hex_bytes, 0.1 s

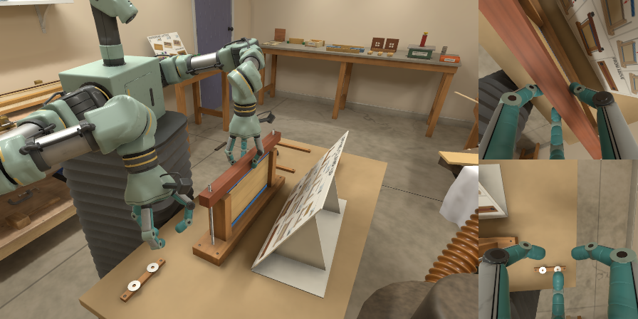R -145 428 430, 21 95 -23, -86 7 -51, 44, tips 0 -30 133, 26 15 132, -26 15 133. L 18 445 769, 1 100 0, 86 -1 -50, 44, tips 0 29 151, 24 -18 149, -24 -18 149. Base. Camera 651, 0 50 87, 100 0 0

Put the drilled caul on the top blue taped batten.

73E8768947D07827FBB0D8008008008008008008008008008008008008008008008F780083D7ED8447E57F37BB7E57F3800800800
